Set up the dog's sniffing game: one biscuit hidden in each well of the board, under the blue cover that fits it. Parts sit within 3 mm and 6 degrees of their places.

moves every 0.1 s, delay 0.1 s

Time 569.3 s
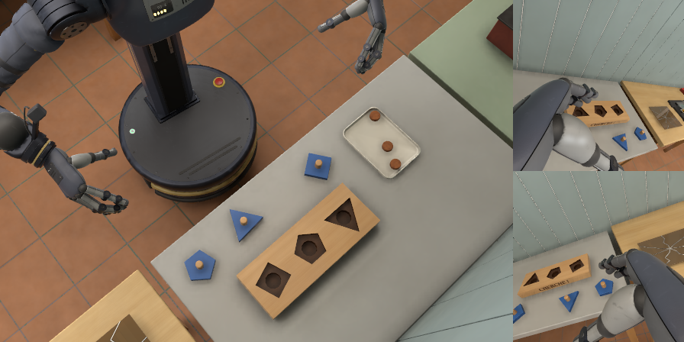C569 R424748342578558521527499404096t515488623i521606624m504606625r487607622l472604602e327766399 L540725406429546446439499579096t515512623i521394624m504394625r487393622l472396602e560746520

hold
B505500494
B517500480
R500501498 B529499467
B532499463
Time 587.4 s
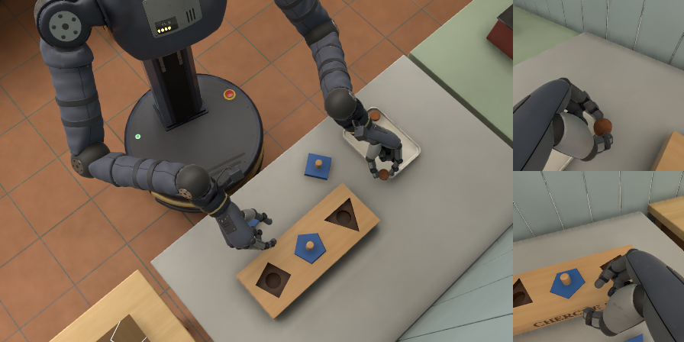C569 R501789326569572511516500401018t515523624i515570625m507543573r490540563l479539559e396788370 L572796362508581442401500487012t516472624i515434625m507456567r490459559l478459554e539792462

R462509522500516500500r500500502 L464496463500514500500e494498475
R463511522500516500500r500500502 L464498463499514500500e492498475
R468512519500516501500 L468501466499514501500e493497480
R477512516500516501500 L474506473500513501500e496497487
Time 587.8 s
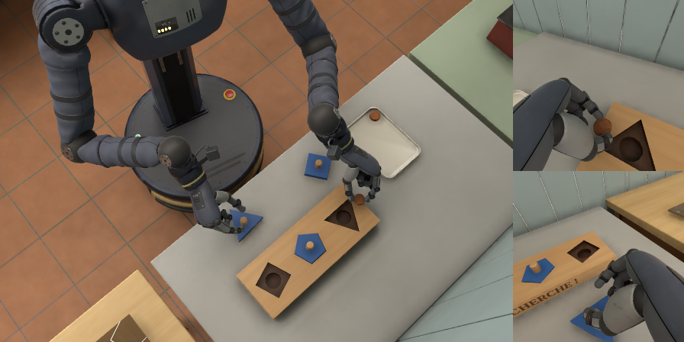C569 R484793334570571494491500400019t515523624i515570625m507544574r490540566l479539560e385796383 L555795345495581442400500509011t516471624i515434625m507456567r490459560l478459554e537790451

R487509511500512500500 L484506483500510500500
R496505505500506500500 L494503494500505500500t500495499i501505499
hold
R500501500 Lt500496499i500504499
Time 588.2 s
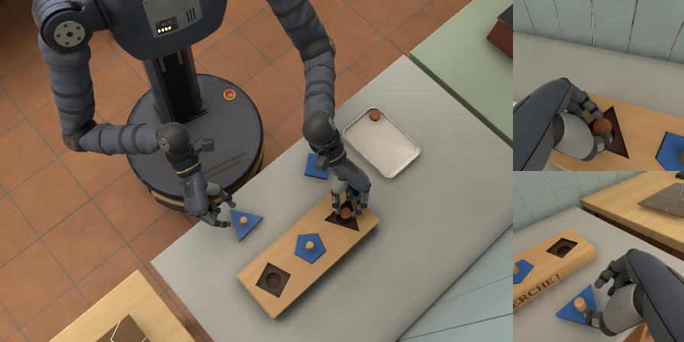C569 R479796338568571483476500403019t515523624i515570625m507544574r490540566l479539560e384800392 L549797339488581443402500521011t516471624i515434625m507456567r490459560l478459554e536789447

Li500504499r500500501
R504504499 L500502499t500498500i500502500
R512512498 L500507498t500500501i501500500r500500499
R516516497e509501499 L500509498t500502500i500499500r500500499
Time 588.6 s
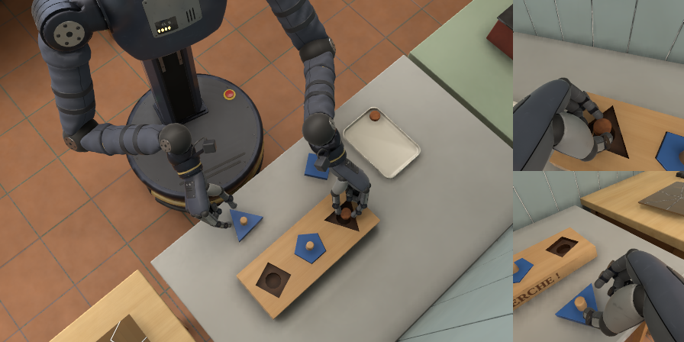C569 R480797337568572483476500403019t515523624i515570625m507544574r490540566l479539560e384800392 L549797339488581443402500521011t516471624i515434625m507456567r490459560l478459555e536789447

R515515496500500501500 L501506499t500503500i500497500
R511512497 L500503500
R507507499 L500501501499500500500t500502500
R503503500 Lt500502500m500500502r500500502l500500501
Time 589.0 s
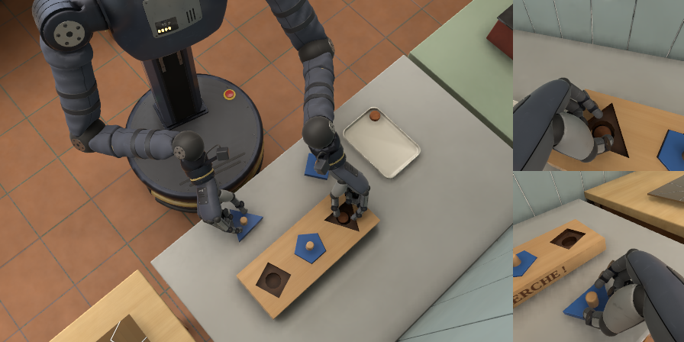C569 R486804336567572484476500403019t515523624i515570625m507544574r490540566l479539560e388801392 L549800339488581443402500521016t515474625i515431625m507456568r490459560l478459554e535790447

R501501500
L500500500
Ll500501501
hold
Rt500507500i500492500 L500496500
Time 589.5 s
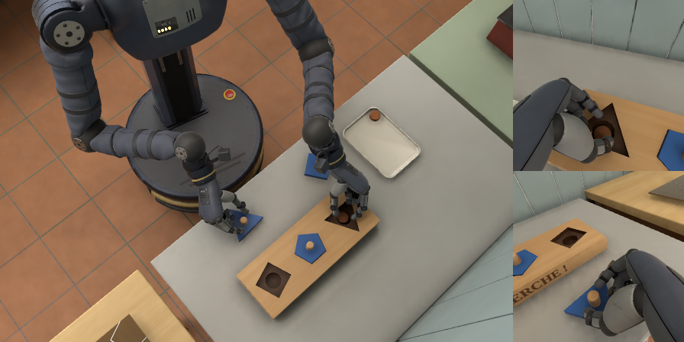C569 R487804336567572483476500403019t515523624i515570625m507544574r490540566l479539560e389801392 L549800339488581442402500521017t515476624i515431625m507456569r490459561l478460556e535790448

Rt499511500i500489500 L500488500
Rt499510500i500489500 L501483506500497500500m500500502r500500502l501500501
Rt500505500i500495500 L503485517501492500500l501500502
Rt501500500i501497499 L505491528501488500500t500501500m499500502r500500502
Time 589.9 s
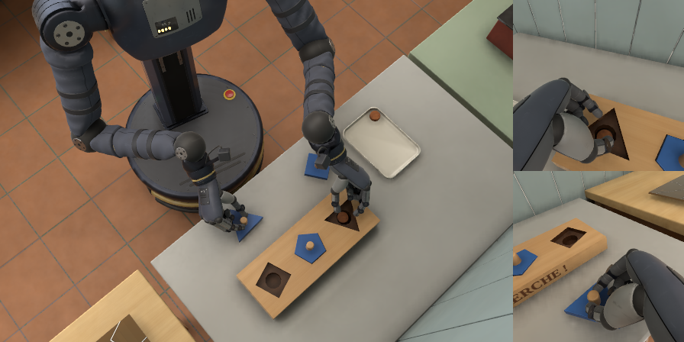C569 R487804336567572483476500403006t515531624i515561626m507544574r490540566l479539560e389801392 L550795341490581442401500517017t515476624i515431625m507456570r490459563l478460557e536790447

Rt501505498i501492497m500500498r500500498l500501499 L507495534500487500500m499500502r500500502l500500502
R500495500t501511496i502487495m500500497r500500497l501500497 L508498537500486500500m500500502e500506519
R500487500t501514496m500500497r500500497l501500497 L508499537500486500500m500500502r500500502
R507481499500496500500t501514496i502488496m500500497r500500497l501500497 L508500537501487500500m500500502r500501501
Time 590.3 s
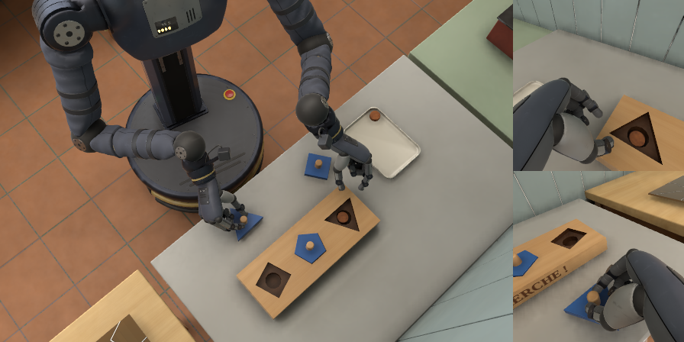C569 R486802336567572483476500403005t515531624i516559625m507544572r490540564l479539558e389801392 L553792356502581441400500497018t515476624i515430626m506457573r490459565l478460559e535792453

R520480499499489501500m500500497r500500497 L509501538501487500500
R532483498498484502500m500500497r500500497l500500498 L509502537501486500500
R539487498498482502500i502487496m500500497r500500497l500500498e520486473 L509502537500486500500
R543489498499482501500e522484473 L508502537500486500500
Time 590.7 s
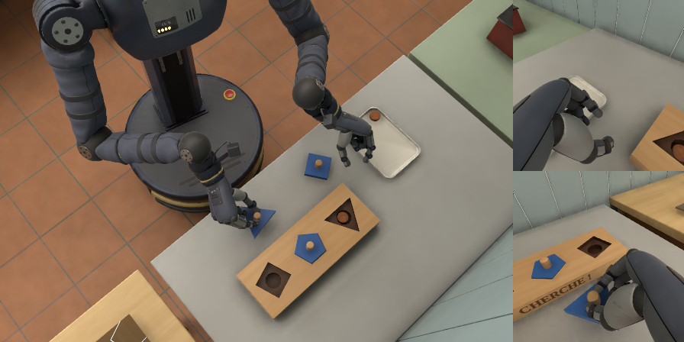C569 R497795336568573494494498400005t515532624i516559625m507544569r490540560l479539555e395798385 L557793373514581443403500476018t515476624i515430626m506457574r490460566l478460559e534795462

R544490499499482501500m500500497r500501497l500501498e522479469 L509503537501486500500
R544492499498482502500e521474467 L509503536501487500500e500502519
R544494498498483502500m500500497l500501498e524475473 L509503536501487500500e496503519
R545495498499483501500 L509504536500487501500e484508517
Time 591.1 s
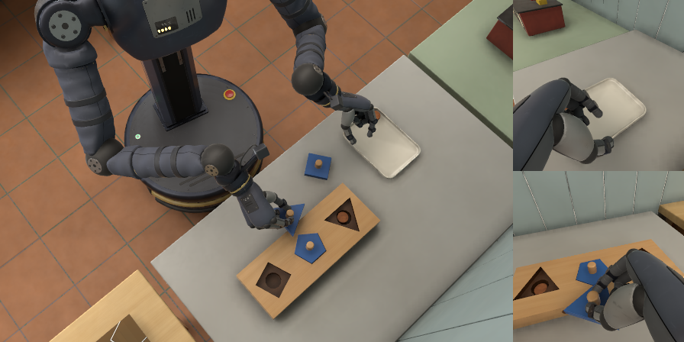C569 R519791336564576513525495403005t515532624i516559625m507544565r490541557l479540552e408786369 L562794391526582449411500455018t515476624i515430626m506457574r490460566l478460559e532797473

R545496499499482501500m500501498r499501499l500501499 L509504536500486501500e473512514
R545498499498482501500 L509505535501486500500e469512511
R545499498498483501500 L510506534501486499500e467511509
R540502498498483502500r500502499l500501500 L510506529501487499500e469510503
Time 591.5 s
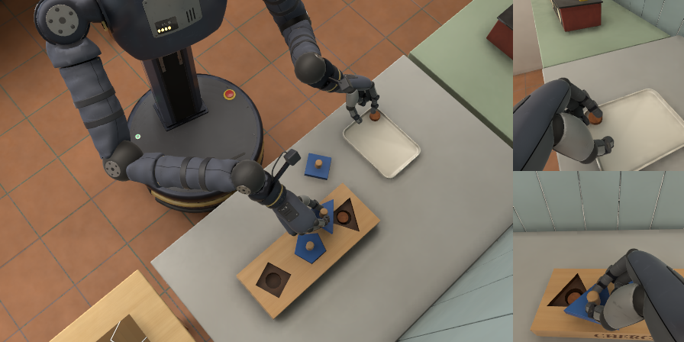C569 R536790336558577526547494412006t515532624i516559625m507545563r490542556l478541551e419777364 L566796406534582454421499439018t515476624i515430626m506457574r490460566l478460559e522801478

R531505499498482502500 L508506521501487500500e477507496
R519504499499486501500 L504505512500489500500
R508502499 L501502505
hold
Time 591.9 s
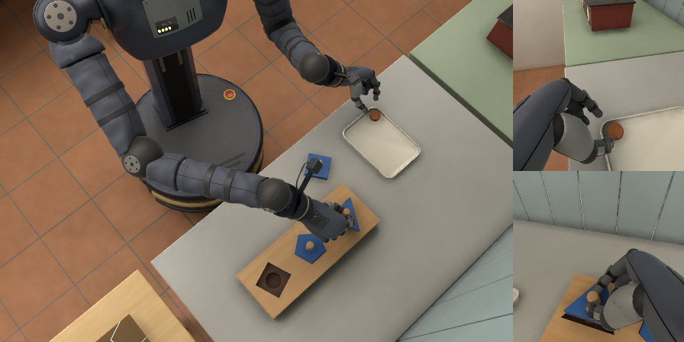C569 R548791336549579537566494425006t515532624i516559625m507545563r490543556l478542551e432766362 L570798414542582461432500427018t515476624i515430626m506457574r490460566l478460559e512804478

R499500500
hold
hold
R500503502497500501500 L505509495t500503500i500496500
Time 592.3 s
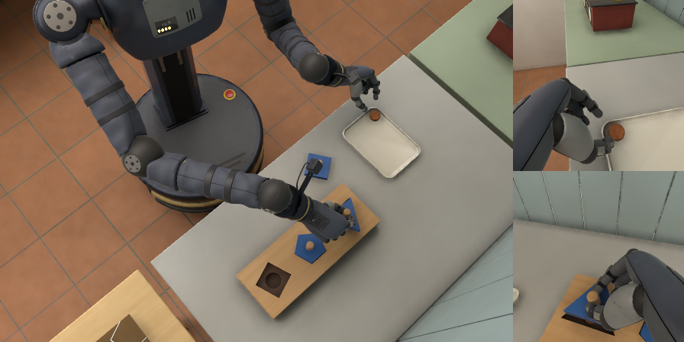C569 R548792336549579537566494425006t515532624i516559625m507545563r490543556l478542551e432766362 L570798414542582461432500427018t515476624i515430626m506457574r490460566l478460559e512804478

R501506504496499502500 L509517491501500500500
R501506503497499501500 L510519491
R500505501499500500500 L508516492
R500504502 L505511495
